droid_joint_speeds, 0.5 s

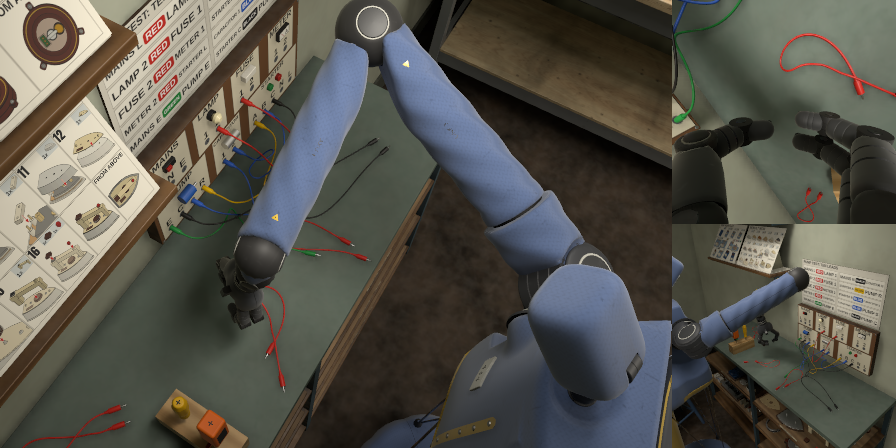R joints 116 25 -122 124 -67 -7 43, 680 -96 134, 28 -7 -96, -75 60 -27, 23, tips 0 -24 159, 15 22 160, -15 22 160. Torso joints 683. Base. Camera 353 367 1489, 12 -47 -87, -92 -37 7

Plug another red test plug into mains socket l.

[-0.04, -0.15, 0.04, 0.16, 0.15, 0.15, -1.02, 0.85, 0.000, 0.000, 0.000, 0.000, 0.000, 0.000, 0.000, 0.000, 0.000, 0.001, 0.000, 0.000, 0.000]
